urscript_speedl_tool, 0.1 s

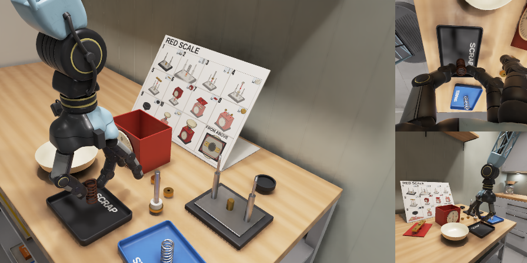R -179 429 515, 3 100 3, 70 -4 72, 19, tips 0 -22 175, 30 94 176, 0 20 177, -30 96 176. Camera 514, 5 49 87, 100 -9 0

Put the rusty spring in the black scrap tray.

speedl(in_tool([-0.004, -0.007, 0.051, 0.00, 0.00, 0.00]), a=5)
rq_move(248)
set_thumb([0.000, 0.000, 0.000])
set_index([0.000, 0.000, 0.000])
set_middle([0.000, 0.000, 0.000])
set_ring([0.000, 0.000, 0.000])
